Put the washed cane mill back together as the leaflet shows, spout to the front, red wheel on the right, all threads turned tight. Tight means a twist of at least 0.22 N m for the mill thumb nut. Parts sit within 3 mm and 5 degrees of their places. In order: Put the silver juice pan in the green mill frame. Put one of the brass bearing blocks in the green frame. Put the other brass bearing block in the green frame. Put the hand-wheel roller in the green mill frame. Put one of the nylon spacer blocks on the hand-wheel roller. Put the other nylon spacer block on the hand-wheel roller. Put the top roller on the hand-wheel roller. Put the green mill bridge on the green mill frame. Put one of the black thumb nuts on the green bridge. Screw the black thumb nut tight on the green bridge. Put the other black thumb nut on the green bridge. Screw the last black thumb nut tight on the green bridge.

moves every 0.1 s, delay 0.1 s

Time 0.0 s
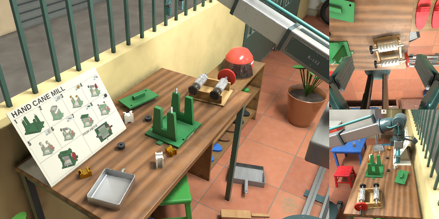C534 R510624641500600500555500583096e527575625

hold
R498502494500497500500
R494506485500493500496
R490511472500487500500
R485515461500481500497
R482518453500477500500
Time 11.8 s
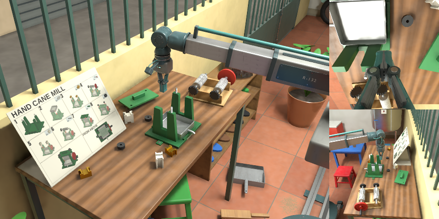C534 R496679557502600499417502555000e518625549

R492500477500500500518
R486500460
R482500448500500501525
R479500439
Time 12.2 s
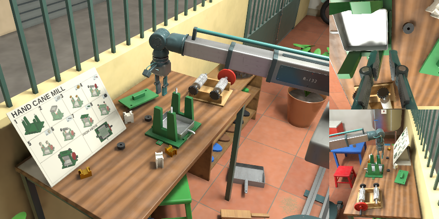C534 R493679547502600499417502555027e515625540

R477500435500500501515
R476501433
R476501433501500500518
R477501433
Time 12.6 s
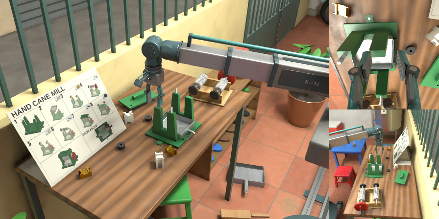C534 R485679527501600499417501555048e509625523

R477500433500500501517
R478500435
R478500439500500501511
R482500448
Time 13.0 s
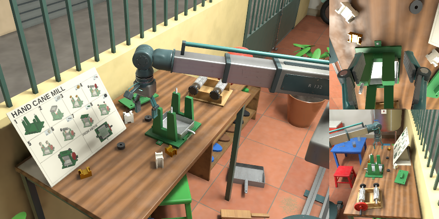C534 R478679507500600500417500555069e503625505

R486500459
R491500475
hold
R498500495
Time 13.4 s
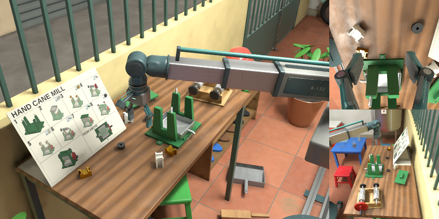C534 R474679497500600500417500555070e499625496

hold
hold
hold
R490506495500503500497
R478513490500507500492
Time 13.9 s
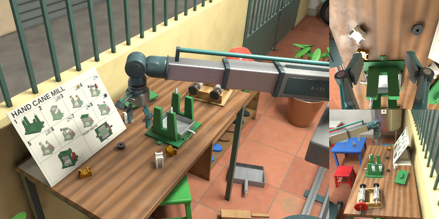C534 R474679496500600500417500555070e498625496

R462521482500513500500
R450528477500517500488
R443531473500519500500
R440533471500520500495
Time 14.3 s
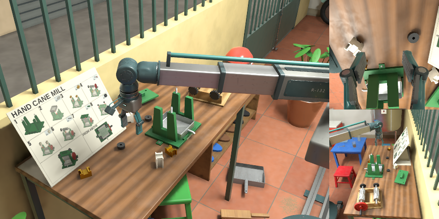C534 R463686491500600500425500566057e485631490

R439534470500520500500
R439534470500520501495
R439533470500520501500
R442532472500519501500
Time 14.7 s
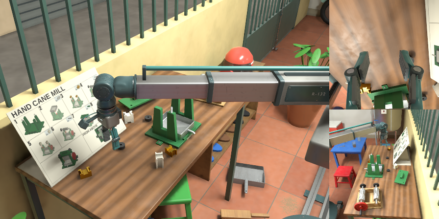C534 R444696482500600500440500580047e466641482

R450527477500516500500
R462522482499513500500
R476513488
R488506493500504501497
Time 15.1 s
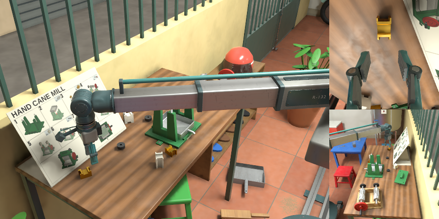C534 R428705475501600500455500589047e452647477

hold
hold
hold
hold
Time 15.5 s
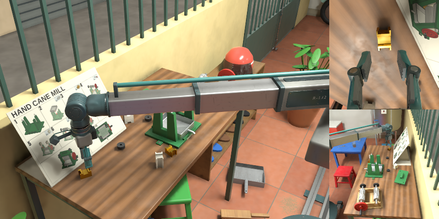C534 R427705474500600500457500590044e452648476

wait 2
R496508499
R491516497499499500500
R488526495
R488531495499498500500
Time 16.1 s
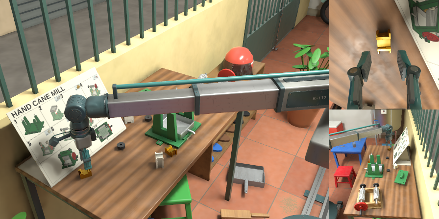C534 R425709473500600500456500590044e450651475

R492530496
R495526498500499500500
R498517499
R500510500
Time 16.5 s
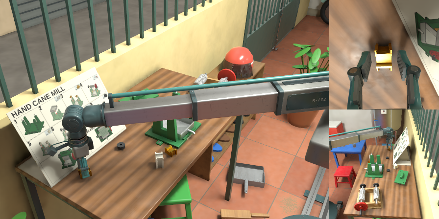C534 R422718472500600500455500589044e447659475

R500503500
hold
hold
R500500500500500500471
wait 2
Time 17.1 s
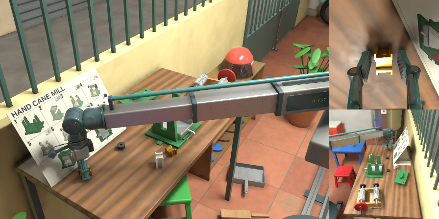C534 R422719472500600500455500589044e447660475

hold
hold
hold
R500498500
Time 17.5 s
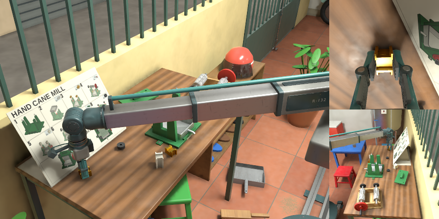C534 R423719472500600500455500589027e447660475

R502489502500501500500
R507478505500504500500
R519469515500509500500
R533466525500514500500
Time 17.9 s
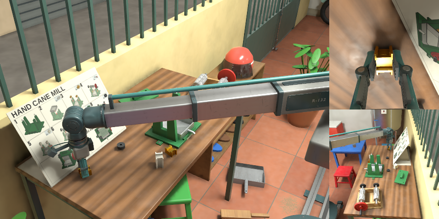C534 R423715473500600500457500590027e449655476

R544467534500518500500
R550468538500521500500
R553469540500522500500
R554471541500522499500
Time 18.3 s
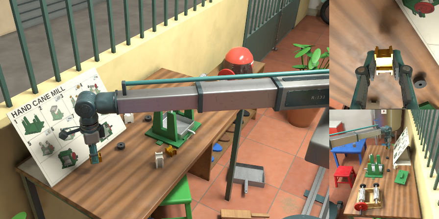C534 R436705483499600500475500597027e464646486

R553471540500522499500
R553471541500522499500
R554472541501522500500
R554472541501521500500
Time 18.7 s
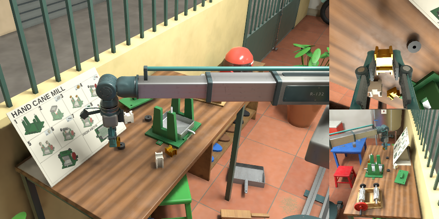C534 R453696495500600499498501600027e480638497

R554471541500521500500
R554472541500521499500
R554472541500522499500
R554473541500522499500
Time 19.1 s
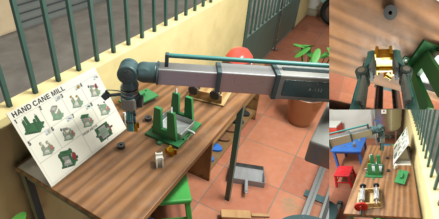C534 R470687508500600500521501598027e497631508

R554474541500522500500
R553475541500521500500
R549479537500519500500
R543485532501517500500
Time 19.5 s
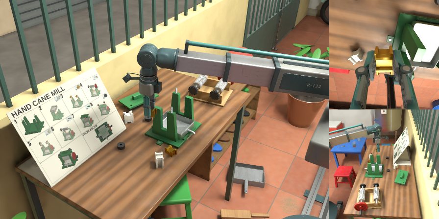C534 R487679521500600499543501590027e513624518

R530498523501512499500
R518509514501508499500
R508512506
hold
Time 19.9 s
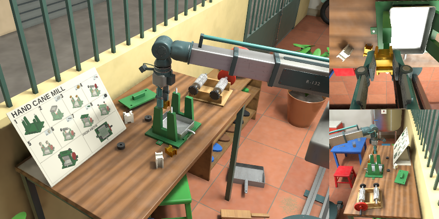C534 R496678528500600500555500584027e521625523

R501503501
hold
hold
hold
R500505500
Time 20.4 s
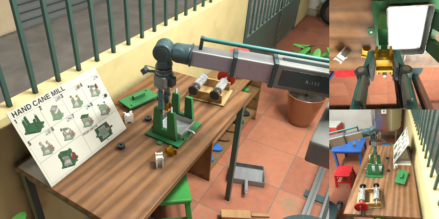C534 R497680528500600500556500583027e521626523

R500511500500500501500
R500519500
R500525500
R500537500
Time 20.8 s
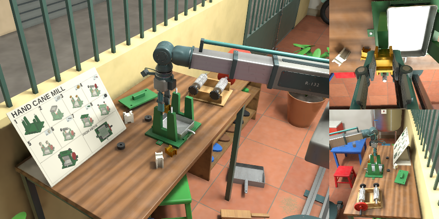C534 R497685528499600500556500583027e521630523

R500547500
R500550500
R501546500
R501536500
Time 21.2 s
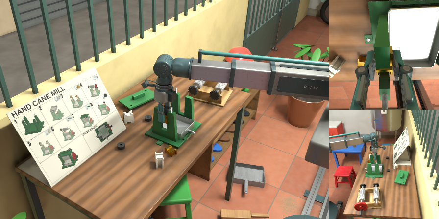C534 R497699528499600500556500583027e521642523

R501526499
R500515500
hold
R500502500
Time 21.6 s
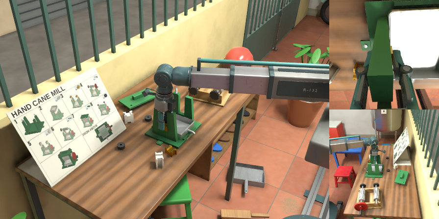C534 R497706528499600500556500583027e522648523

hold
hold
R500500500500500500510
R500500500500500500508
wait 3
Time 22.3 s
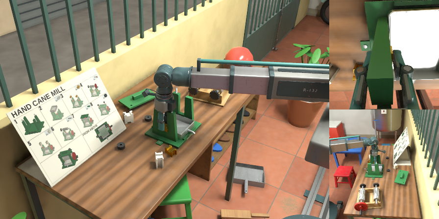C534 R497706528499600500556500583035e522648523

hold
R500494500
R500481500
R500464500
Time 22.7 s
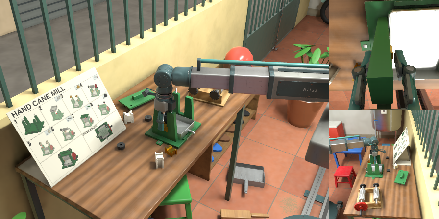C534 R497704528499600500556500583035e522647523

R500448500
R500436500
R500429499500501501500
R503429493501504502503
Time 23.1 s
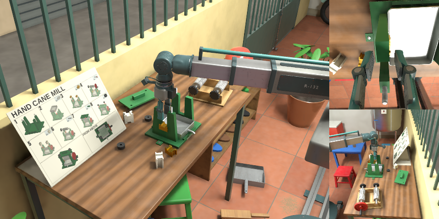C534 R497687528499600500556500583035e522632523

R507434482502507503503
R513452467503509504500
R518478452504510504500
R521505444504510504500
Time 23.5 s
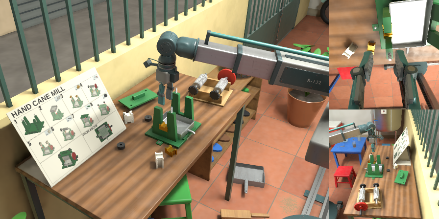C534 R499670520495600503562500578038e526617515

R522527442504511504500
R520542448504511504500
R517554457504511505500
R512562468504510505503
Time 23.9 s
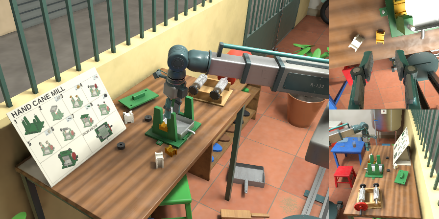C534 R505680503492599509571500571038e535627497

R508566479504509504500
R505562488503507503500
R503552495
R502537498
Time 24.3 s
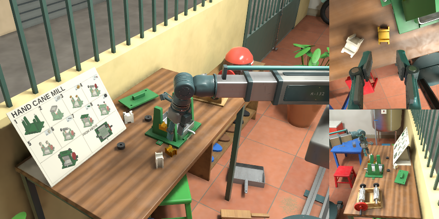C534 R507700498489598514577500564041e539643491

R501521500
hold
hold
hold
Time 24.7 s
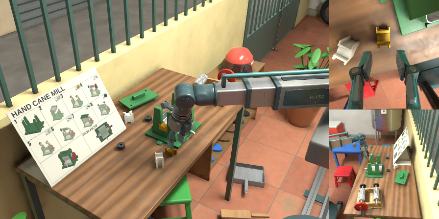C534 R508705498489598514577500564041e539648491

hold
R496507504
R493516507
R491525510
R491531510
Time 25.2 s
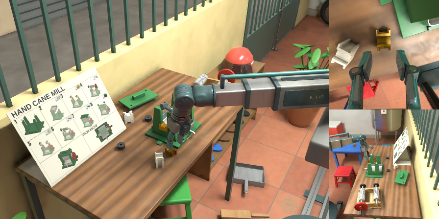C534 R506709500489598514577500564041e537651492

R494530507
R496526504
R499517501
hold
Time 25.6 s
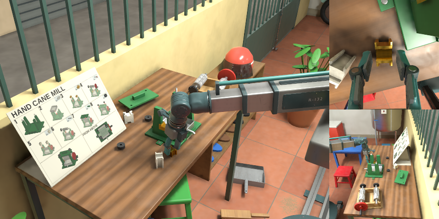C534 R504717501489598514577500564041e536658494

hold
R500501500
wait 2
R500500500500500500474
hold
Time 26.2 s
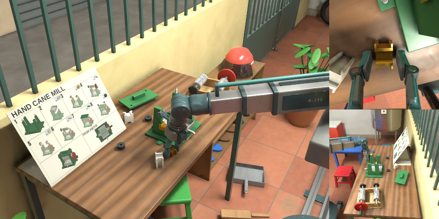C534 R505718501489598514577500564041e536659494

hold
hold
hold
hold
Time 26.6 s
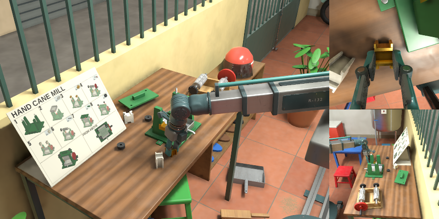C534 R505718501489598514577500564027e536659494

R500493500
R500480500
R500462500
R500445500
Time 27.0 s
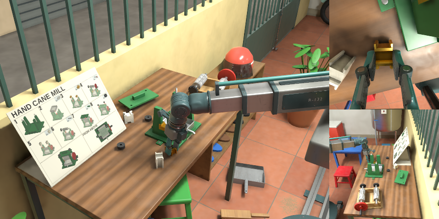C534 R505713501489598514577500564027e536655494

R500433500
R500426500
R501423501500499500500
R501423503500497500500
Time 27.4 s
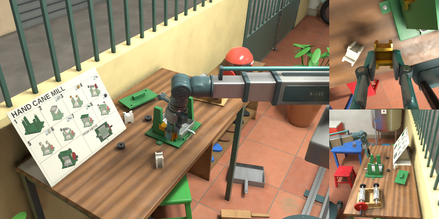C534 R505692501489598513577500564027e536637494

R503428513500495500500
R507436529500493500500
R511451546500492500500
R515469560500491500500
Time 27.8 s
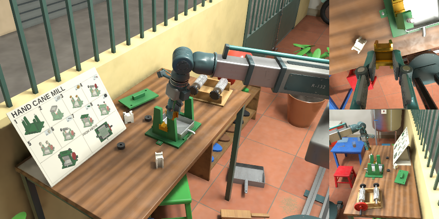C534 R506671508488598512573500569027e538619500

R517486569500491500500
R519499573501490500500
R519507574501490500500
R519512574501490500500
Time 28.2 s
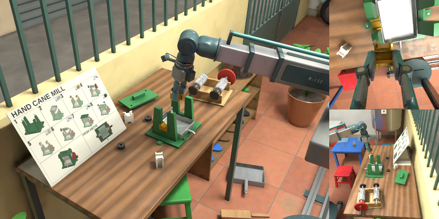C534 R512668530487599511565501576027e544617519

R518515571501491500500
R517517567501491500500
R514520553500493500500
R509523536500495500500
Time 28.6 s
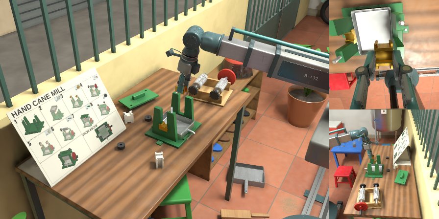C534 R517674551485598510557500582027e549622537

R505522519
hold
R501507502
hold
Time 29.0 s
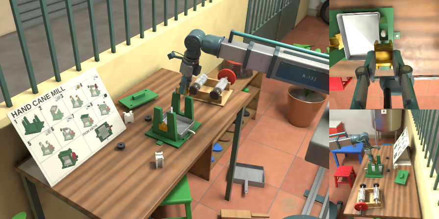C534 R519679555485598509555500583027e550626541

hold
hold
hold
R499505500501500500500
R499511500
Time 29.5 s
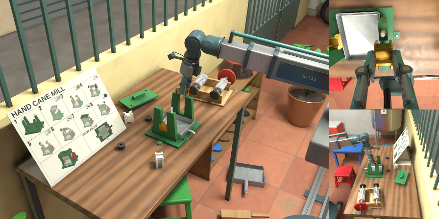C534 R519680555485598509555500583027e550627541

R499518500
R500525500
R500536500
R500547500
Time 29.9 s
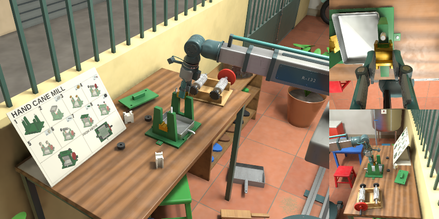C534 R518687555486598510555500583027e550633540

R500550500
R500546499
R500536500
R500526500
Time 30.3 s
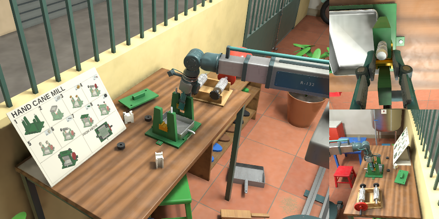C534 R518702555485598510555500583027e550645540

R500515500
hold
hold
hold
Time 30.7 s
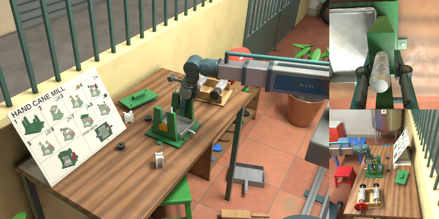C534 R518705555485598510555500583027e550648540

R500500500500500500510
R500500500500500500508
hold
hold
R500498500
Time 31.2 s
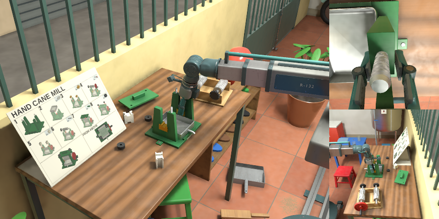C534 R518705555485598510555500583035e550648540

R500487500
R500473500
R500454500
R501441500500499500500
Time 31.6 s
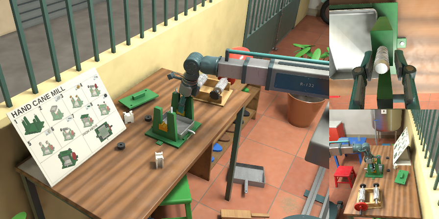C534 R518699555485598510555500583035e550643540

R503436503500495499500
R506439507499490499504
R513453516499483498500
R520468526499478498507
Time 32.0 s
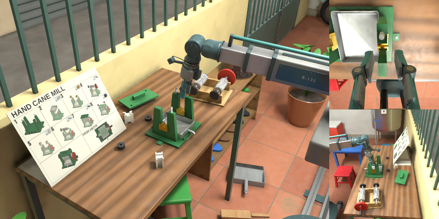C534 R520680557485599508548500587038e551627542

R526483534499475498500
R530493538499474497500
R531500539499474497500
R531505540500474497504
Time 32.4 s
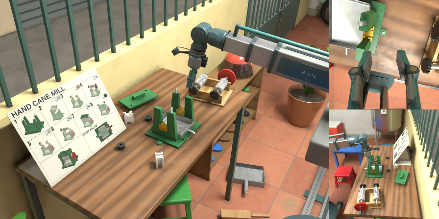C534 R529676568486599503523500597042e558623554

R531508540500474497500
R531509540500474497503
R531510539500473497500
R531511539500473497500
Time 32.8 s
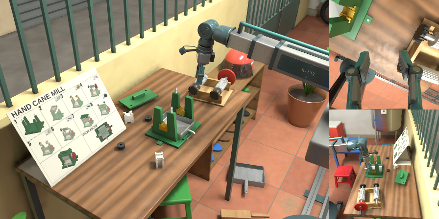C534 R538679580489599499495500600049e565625566

R531511539501473497500
R531512540501474497505
R531511540501474497500
R531511540501474497500
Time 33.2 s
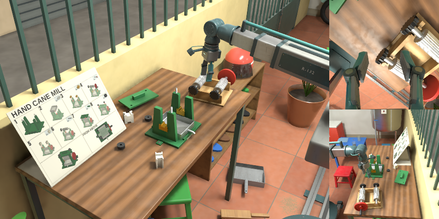C534 R548682592492600497467500594054e571628577

R531511539502474498500
R531511539502473498505
R531512539502473498500
R530512540502473497500
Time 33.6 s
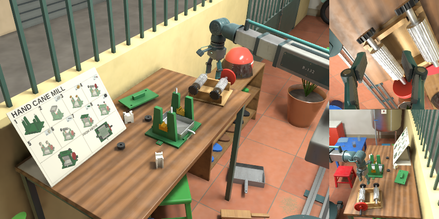C534 R558686604495600497442500581059e578631588

R531512540502474497500
R531511540502474498504
R530511539502474498500
R529510537502475498500
